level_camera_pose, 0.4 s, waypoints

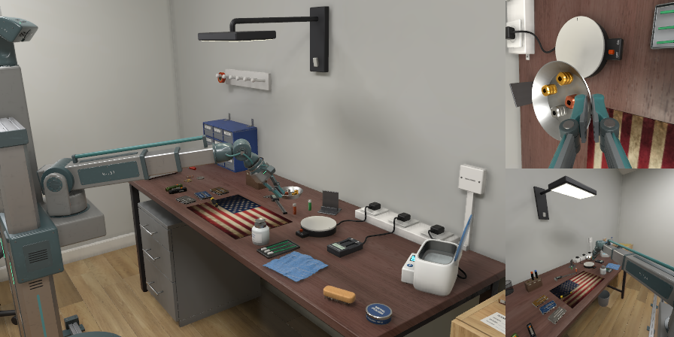R 82 619 1744, 61 79 6, -65 54 -54, 5. Base. Camera 786, -1 28 96, 100 3 0
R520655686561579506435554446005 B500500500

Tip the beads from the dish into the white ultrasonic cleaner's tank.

R532653660561579498429554455000
